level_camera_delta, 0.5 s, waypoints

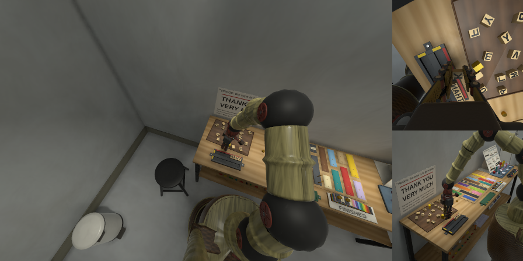R 218 874 428, -1 100 2, 64 -1 77, 25. Base. Camera 956, 0 84 54, 100 0 0

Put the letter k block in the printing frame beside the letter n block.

R515513453499459500491 B500500500
